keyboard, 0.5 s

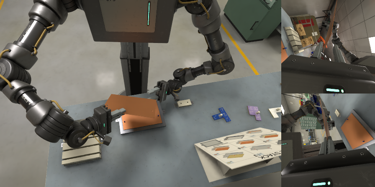R -77 609 268, 71 41 57, -8 85 -52, 1. L 47 690 392, -74 -39 -55, 8 -86 50, 34. Base. Camera 1717, 0 86 51, 100 0 0

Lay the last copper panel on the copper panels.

R> d3 f1 w1 i1 x1 L> a22 r11 s16
